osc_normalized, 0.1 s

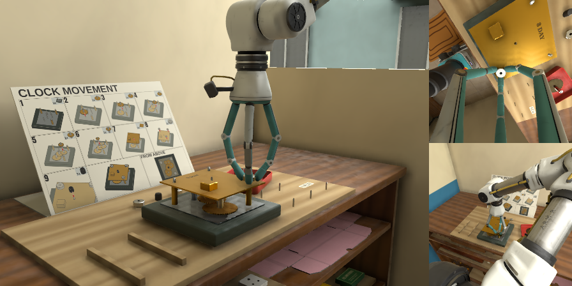R 488 -40 102, 0 0 -100, 55 -84 0, 19, tips 0 -15 199, 14 8 199, -14 9 199. Base. Camera 31 577 320, 65 -73 -20, -75 -67 0

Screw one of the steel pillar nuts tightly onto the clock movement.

[-0.005, -0.002, -0.002, -0.001, -0.002, -0.013, 0.95, 0.000, 0.000, 0.000, 0.000, 0.000, 0.000, 0.000, 0.000, 0.000, 0.000, 0.000, 0.000]
